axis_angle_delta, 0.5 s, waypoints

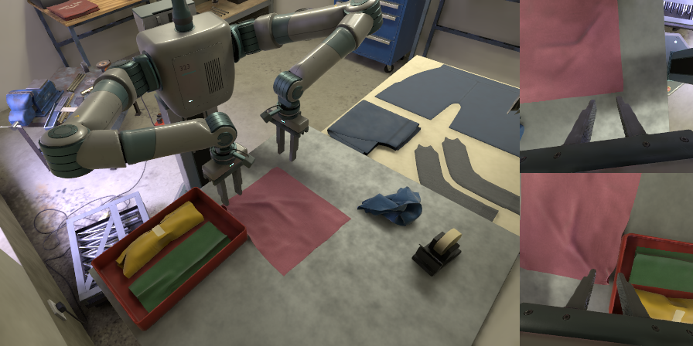R 532 -141 104, 0 0 -100, 21 -98 0, 44. L 484 105 104, 0 -2 -100, -98 -19 1, 42. Base. Camera 1130 -391 887, -58 35 -73, 56 83 -5

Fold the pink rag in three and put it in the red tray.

right position: 1.2 -0.1 -0.2; rotation: 0.00 0.01 1.00 22.6
left position: 1.1 0.2 -0.2; rotation: 0.91 0.17 -0.38 0.2; gripper: 4.5
base: -0.1 0.0 0.0
